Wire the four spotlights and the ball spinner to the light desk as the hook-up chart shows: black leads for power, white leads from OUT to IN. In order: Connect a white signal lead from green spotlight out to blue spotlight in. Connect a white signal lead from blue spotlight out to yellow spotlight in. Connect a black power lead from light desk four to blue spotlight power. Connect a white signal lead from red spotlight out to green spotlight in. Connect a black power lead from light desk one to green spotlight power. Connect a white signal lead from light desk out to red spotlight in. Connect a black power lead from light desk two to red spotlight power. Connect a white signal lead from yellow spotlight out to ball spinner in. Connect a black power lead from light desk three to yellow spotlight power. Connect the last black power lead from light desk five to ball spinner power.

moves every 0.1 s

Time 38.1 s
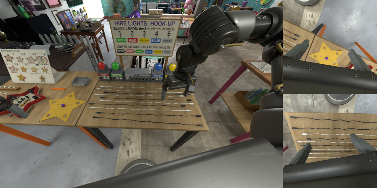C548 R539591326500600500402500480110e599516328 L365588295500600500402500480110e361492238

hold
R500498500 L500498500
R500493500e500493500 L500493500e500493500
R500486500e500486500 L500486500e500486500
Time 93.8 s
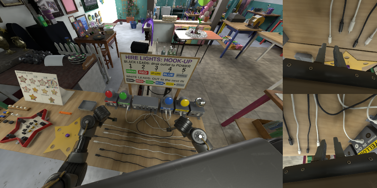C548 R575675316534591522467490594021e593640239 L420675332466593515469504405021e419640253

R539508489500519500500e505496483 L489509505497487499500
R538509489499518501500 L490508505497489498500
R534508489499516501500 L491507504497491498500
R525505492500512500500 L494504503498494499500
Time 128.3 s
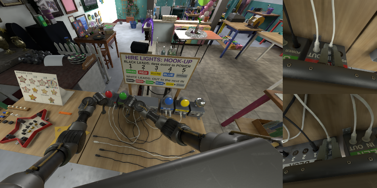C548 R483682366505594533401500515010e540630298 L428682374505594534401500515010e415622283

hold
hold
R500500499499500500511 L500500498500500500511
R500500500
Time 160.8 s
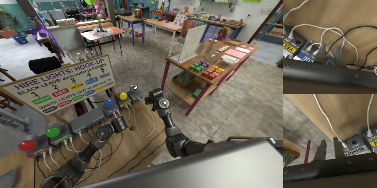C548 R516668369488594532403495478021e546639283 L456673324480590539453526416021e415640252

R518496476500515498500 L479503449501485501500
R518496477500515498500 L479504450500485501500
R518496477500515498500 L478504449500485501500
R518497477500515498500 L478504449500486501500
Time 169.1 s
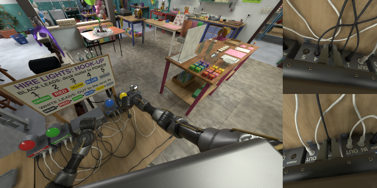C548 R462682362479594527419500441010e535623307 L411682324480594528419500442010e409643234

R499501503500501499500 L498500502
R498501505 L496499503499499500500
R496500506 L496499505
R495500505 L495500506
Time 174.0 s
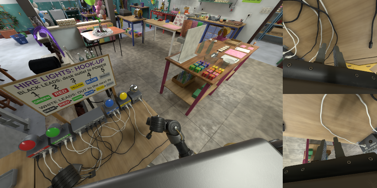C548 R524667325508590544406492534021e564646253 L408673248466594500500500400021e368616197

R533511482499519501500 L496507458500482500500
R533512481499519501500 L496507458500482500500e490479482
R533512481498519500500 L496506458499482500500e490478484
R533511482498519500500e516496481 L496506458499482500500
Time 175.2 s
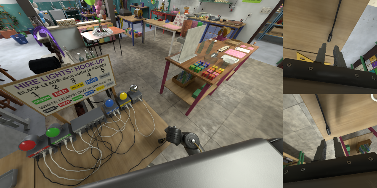C548 R555678307528592529445491583021e584642235 L404679207472594481557500418021e360595181

L500500500
hold
hold
R500507501497500500500 L500507500499501500500
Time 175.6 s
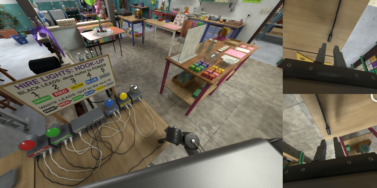C548 R555678307528591529445491583021e584642235 L404679207472594481557500418021e360595180

R499515501494500500500 L499514501
R499519501493500500500 L499518501500501500500
R499521501493500500500 L499519501500502500500
R499519501 L499517501
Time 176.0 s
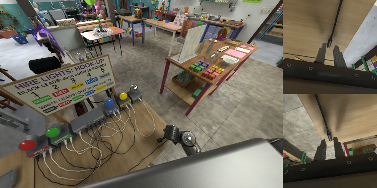C548 R555686308528594520445499583021e580643237 L404686207471594481555500417021e363599179

R500514501 L499513501
R501509500500500500500 L500509500
R500505500 L500505500
R500502500
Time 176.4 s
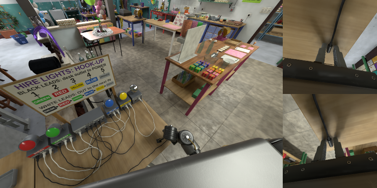C548 R555691308529594519445500583021e583643239 L403691208471594481555500416021e365601178

hold
hold
R500500500500500500479 L500500500500500500479
L501500500
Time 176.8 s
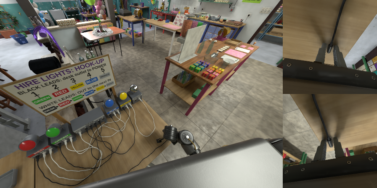C548 R555691308528594519445500583021e583643239 L403691208471594481555500416020e366601178

hold
hold
hold
hold
R500496500 L500497500
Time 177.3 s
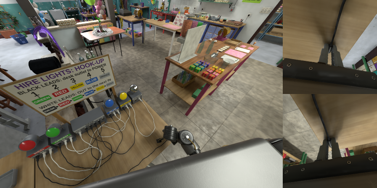C548 R555691308529594519445500583010e583643239 L403691208471594481555500416010e366601178

R499491500 L500493501
R497485502500499500500 L501488505500501500500e492496508
R494480505500496500500e479504496 L501484511500504500500e491498511
R488479513500491500500e476505503 L501484522500508500500
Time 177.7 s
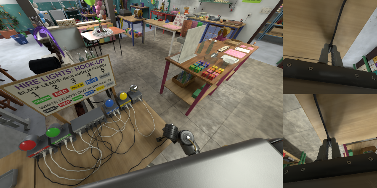C548 R553685309527594520442500582010e577644237 L404686210471594482553500415010e363600181

R483482520500487499500e477506513 L502486531500511500500
R480484526500485499500 L502488539501514500500
R477485528500483500500 L501488545501516500500
R476485529500482500500 L501489547501517501500
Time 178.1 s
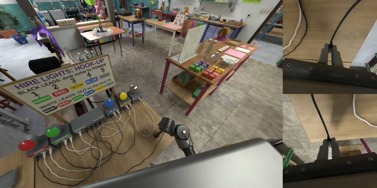C548 R545677319523594525426500567010e567646245 L404680226468594489534501406010e364606186

R476486528500482500500 L502490546502517500500
R476486528500481501500 L501490547502517500500
R476485528501481501500 L502490547501517500500
R476485528501482500500 L502489547501516501500
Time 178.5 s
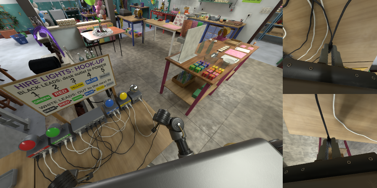C548 R535671331515594531410500544010e558646254 L405676246466594499510502400010e368615194

R477486528500482500500 L502489546501516501500
R477487528500482500500 L503490547502517500500e507515527
R476489528500482500500 L505492547502517500500
R476493528500482500500e479493523 L507494546501517500500
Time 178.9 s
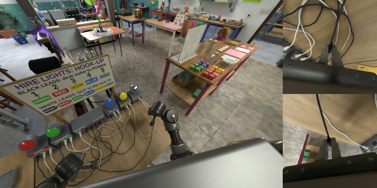C548 R525666343507594533402500518010e549644265 L407672266467594509485504401010e372622206

R477496527500482501500e481492523 L510496546501517500500
R478498527501482501500e486492523 L513498546501517499500
R478499528501482500500 L514498546501517499500
R478500527500482500500 L514499546502517500500
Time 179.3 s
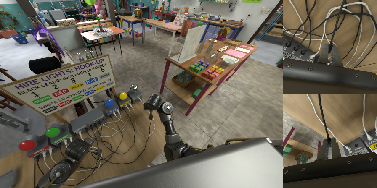C548 R515665356497594534400500491010e542641275 L412671286471594518461505408010e380630217

R478500527500482500500 L514499546502517500500
R478500527500482500500 L514499546501517499500
R478499527500482501500 L514498546501517499500
R478499526500482501500 L515498545502516500500
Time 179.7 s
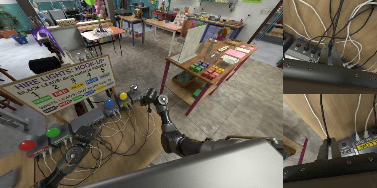C548 R505665367488594531407500464010e539635288 L418670306478594526439507421010e392637228

R478501526501482500500 L515499545502516500500
R480506524501484500500 L513502543501516500500
R481512520500488501500 L511507539501514500500
R484522514500493501500 L507515531501509500500
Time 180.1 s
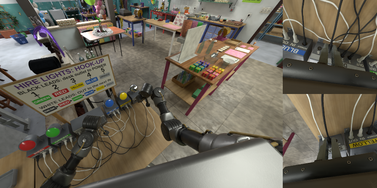C548 R496668378481594528417500444010e541629301 L424672325485594531422508437010e407642238

R487530508500496500500 L503520524501505500500
R490531506 L499522517
R491526506 L497520512
R494517505501501501500 L496514507
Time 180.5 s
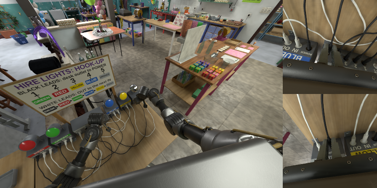C548 R491680381480594527420500441010e545625307 L424680333486594532420508441010e416643242

R496509503 L497507504
R499504501 L499502502
hold
L500500499
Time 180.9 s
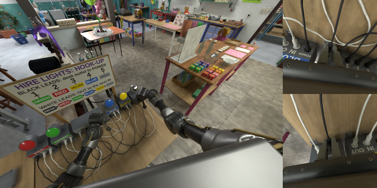C548 R490682382480594528419500441010e546625308 L424682335486593533420509441010e417643242

hold
hold
hold
R498499501500500499500 L499500502
R496499503 L498500504
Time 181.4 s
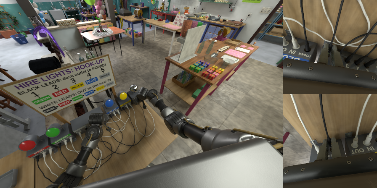C548 R490682383480594528419500441010e546625308 L423682335486594533420508441010e417643242

R495499505 L497500505500501499500
R495500505 L496500506
R496500505 L496500505500500500500
R497500505 L497500505
